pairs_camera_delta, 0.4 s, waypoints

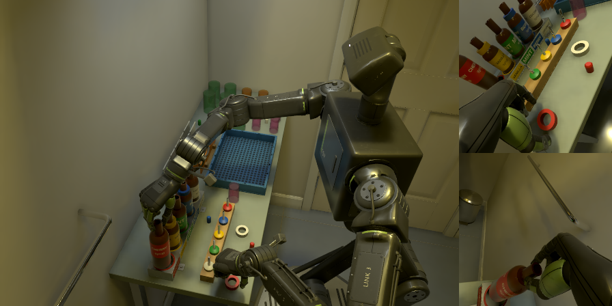R -194 193 1030, -16 84 52, -69 28 -67, 10, tips 16 27 124, 16 60 126, 7 45 63, -11 43 56, -22 41 51. L 9 353 1101, -1 77 64, 72 45 -53, 40, tips 15 -9 124, 15 -84 126, 6 -43 74, -10 -40 66, -21 -39 59. Base. Camera 1021, 2 -77 -64

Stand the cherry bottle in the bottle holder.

R: position x=+0 y=-2 z=+0 grip=-10 thumb thumb_x=+0 thumb_y=+18 thumb_z=-5 index index_x=+3 index_y=-17 index_z=-6 middle middle_x=+0 middle_y=+0 middle_z=+0 ring ring_x=+0 ring_y=-1 ring_z=+0 little little_x=+1 little_y=+0 little_z=+1 | L: position x=+0 y=-1 z=+1 rotation rx=-0.1 ry=+0.0 rz=+0.0 thumb thumb_x=+0 thumb_y=+0 thumb_z=+0 index index_x=+0 index_y=+0 index_z=+0 middle middle_x=+0 middle_y=+0 middle_z=+0 ring ring_x=+0 ring_y=+0 ring_z=-1 little little_x=+0 little_y=-1 little_z=-1 | base forward=+0 left=+0 turn_left=+0.0
